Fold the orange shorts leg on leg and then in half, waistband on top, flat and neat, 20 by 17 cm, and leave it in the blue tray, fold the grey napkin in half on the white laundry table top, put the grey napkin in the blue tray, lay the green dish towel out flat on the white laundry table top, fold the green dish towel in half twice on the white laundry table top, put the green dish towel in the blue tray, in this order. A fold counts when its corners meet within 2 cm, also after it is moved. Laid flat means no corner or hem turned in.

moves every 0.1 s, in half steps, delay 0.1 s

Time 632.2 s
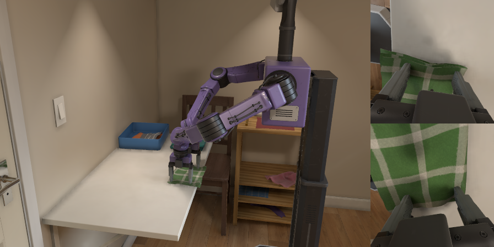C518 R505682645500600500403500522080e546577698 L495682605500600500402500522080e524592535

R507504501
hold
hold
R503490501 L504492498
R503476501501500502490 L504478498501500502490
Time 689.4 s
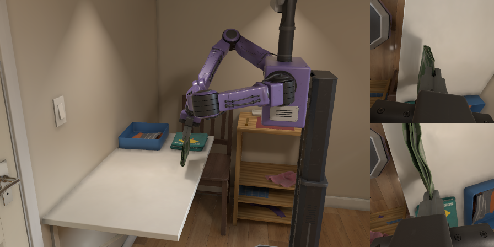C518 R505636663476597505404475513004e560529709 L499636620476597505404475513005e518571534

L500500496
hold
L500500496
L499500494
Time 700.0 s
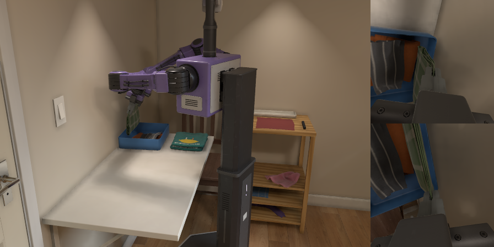C518 R426633762462592508409462514004e521545765 L419633717463592509409462514004e425569630

R486532503502502508500 L485532501
R498528501502500508500e500516504 L496528500501500506500
R506526499502500508500 L505526497501500506500
R512526498502500508500 L508526498502500508500
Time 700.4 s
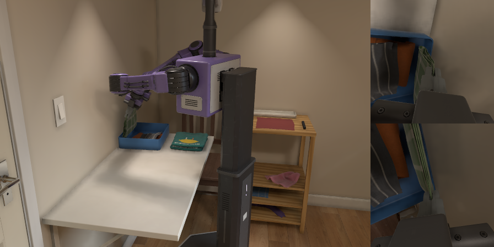C518 R423639762458591508411457514004e519548765 L416639717458590509411457514004e425572631

R517526498503502510500 L517528498501502511500
R524526499501502511500 L523528497501502511500
R529528496502502512500 L531528495502502512500
R532528497502500512500 L533528494502500512500
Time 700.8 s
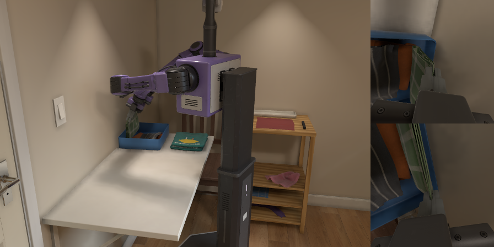C518 R425643762454588510413453514004e520548766 L418643717454588510413453514004e426574632

R534530496503500514500 L533528494501500515500
R534530496503500514500 L531528495501500515500
R535532493501500515500 L533530494501500515500
R536532495501500515500 L535532493503500514500
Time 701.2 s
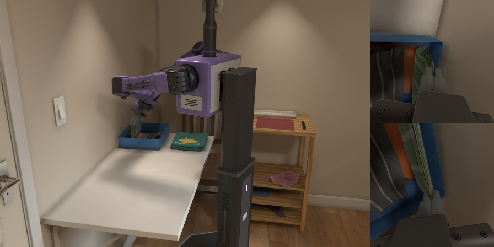C518 R431648761447584511417446513004e524550768 L423648716447584512417446514004e428576634

R536532495501500515500 L537534492503500514500e516520521
R536532495504500516500 L537534494504500516500e518522522
R536532495504500516500 L537534494502500517500
R536532495504500516500 L537532494502500517500
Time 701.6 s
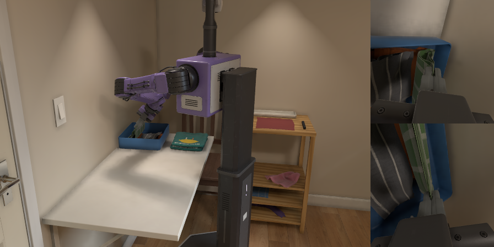C518 R437654760440579511422439513004e533558773 L429654715440579513422439513004e430579637

R536530495503500514500 L535532493500500513500
R534528496502500512500 L533528494502500512500
R532526497502500512500 L533526494501500511500
R531526495501500511500 L533526494503500510500
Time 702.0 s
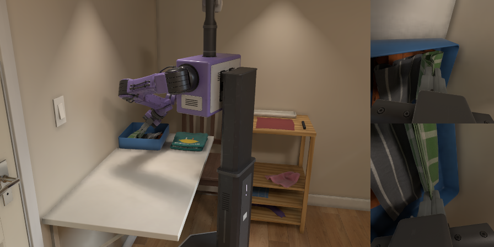C518 R443659759434574513427433512004e541567776 L435659714433573514428432512004e434581642

R530526493501500511500e553554502 L531526495500500509500
R529524491501500511500e570576495 L531526495502500508500
R527522495e576584489 L527520495502500508500
R524516499501500506500e569572486 L523516497
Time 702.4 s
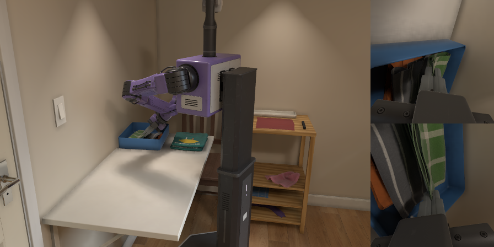C518 R448664758429570513431428511004e550576776 L441664713429569515432428512004e438584646

R520512499e555556485 L519512497500500504500
R518512500502500504500e548548484 L516512496
R517512498e544546481 L516512496
R517512498e543544479 L516512496501500502500
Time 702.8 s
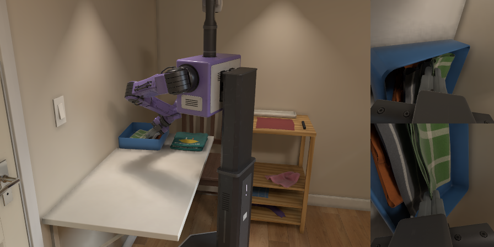C518 R452666757428568513433427511004e560587774 L445666713428567515434426511004e440586648

R513508500e532532483 L512508498
Re518518491 L508504498
hold
R498500501501500502500
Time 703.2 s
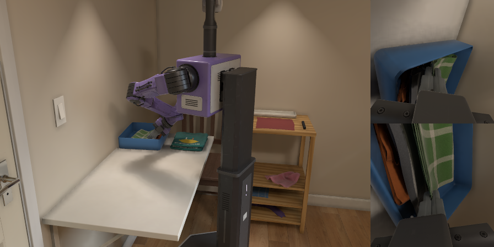C518 R454668757427567514433426511004e566593771 L447668713427567515434426511004e442587649

hold
hold
hold
R494486501498502496500 L493488499498500496500
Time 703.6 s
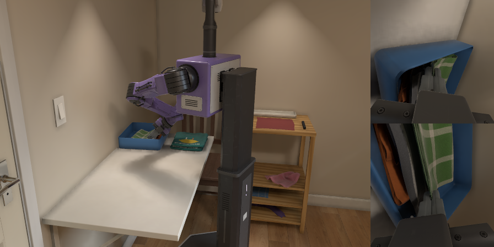C518 R454668757427567514434426511004e566593771 L447668712427567515434426511004e442587649

R485474501499502494500 L485476501499500494500
R477464503499500489500 L477464503497498490500
R477464503498500488500 L474462502499498489500
R473462505497500486500 L472462503498500488500
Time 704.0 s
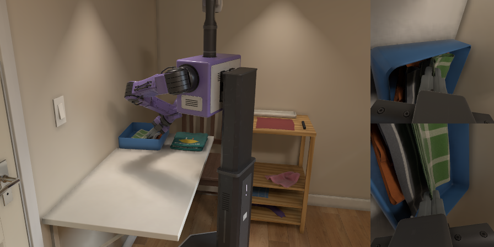C518 R452665758429569514432428511004e564591772 L445665713429569515432428512004e439585647

R471462506497500486500 L471464504497500486500
R469464505498500483500 L469464505496500484500
R469466505498500483500 L468466503498500483500
R471470504499500485500 L471468504499500485500
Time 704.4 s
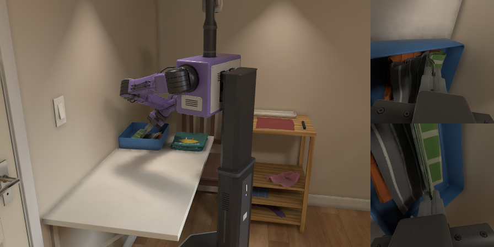C518 R448659758435575512426434512004e559588773 L440659714435575514426434513004e434581643

R473474505497500486500 L474474502498500488500
R477478503498500488500 L477478503498500488500
R478480505498500488500 L477480503498500488500
R478480505499500489500 L477480503498500488500
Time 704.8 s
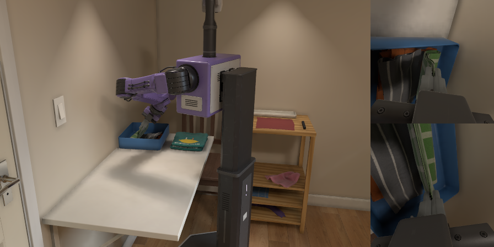C518 R443654759442581511420441513004e552585774 L436654714442580513421441513004e431579638

R478480505499500489500 L477482503499500489500
R483486502 L483486502498500492500
L491492500
hold
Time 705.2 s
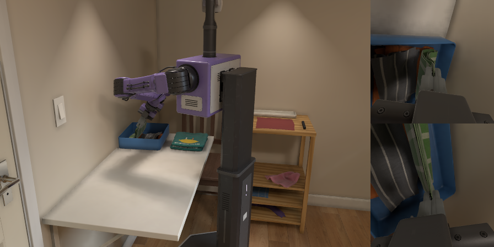C518 R439651760447584510417446514004e547584774 L432651715448584512417446514004e429578635

hold
hold
hold
R500496509 L500498509
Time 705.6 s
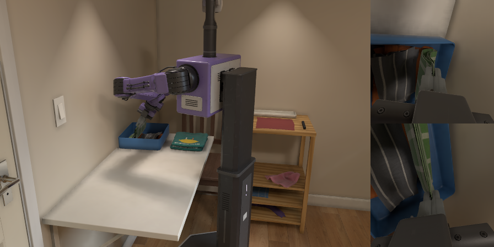C518 R439651760447584510417446514004e547584774 L431650715448585512417447514004e429577635

R500494521 L499494519
R500490530 L499492528
R498492530 L497492529
R499494528 L500494525
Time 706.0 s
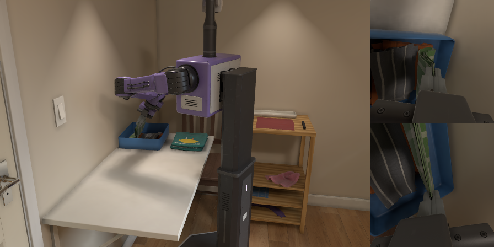C518 R439650763447584510417446514004e547583774 L431650718448585512416447514004e430577637

R499496523 L500496521
R501498520 L500498521
R501500520 L501500520
R501500520 L501500520
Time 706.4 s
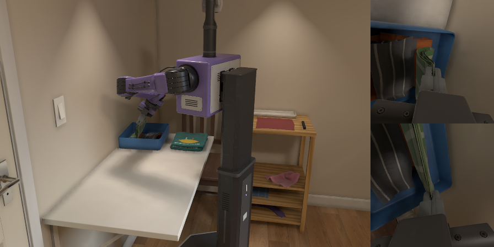C518 R439649767447584510417446514004e548582775 L431649722448585512416447514004e432577640

R501500520e502504499 L502500517
L499500512
R501500506
L500500500
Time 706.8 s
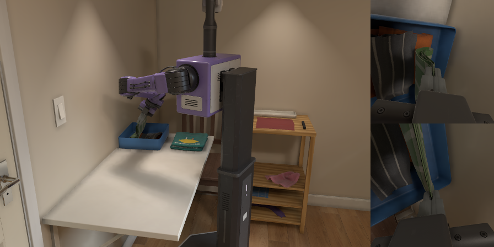C518 R439649770447584510417446514004e548582775 L431649725448585512417447514004e433578643

hold
hold
R512510498501500502500 L514510497500500504500
R525522496501500506500 L527520495500500509500
